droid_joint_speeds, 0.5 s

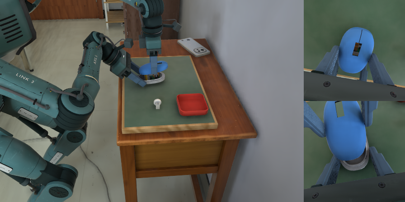R joints 59 10 -83 104 13 -94 83, 486 37 36, 73 2 -69, 3 -100 0, 57. L joints 88 15 -89 75 -94 89 -118, 527 41 85, 3 1 -100, 4 -100 -1, 59. Torso joints 266. Base. Camera 485 -769 570, 4 78 -62, 100 -4 0

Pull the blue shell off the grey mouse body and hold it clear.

[0.03, -0.03, 0.12, -0.06, 0.22, -0.04, -0.11, 0.36, 0.01, 0.31, 0.04, -0.06, 0.15, 0.14, -0.37, 0.57, 0.002, 0.000, 0.000, 0.000]
